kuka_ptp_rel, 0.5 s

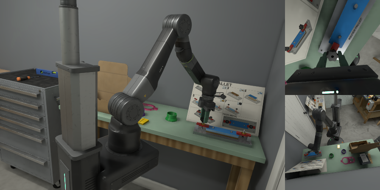R joints 6 43 86 0 51 -150, 554 -120 939, 0 0 -100, -60 -80 0, 36. Torso joints 499. Base. Camera -424 -579 1382, 68 67 -30, 72 -69 7

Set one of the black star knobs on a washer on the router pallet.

PTP_REL {A1 -0.03, A2 0.62, A3 0.12, A4 -0.16, A5 -0.57, A6 0.13}
GRIP(25.8)
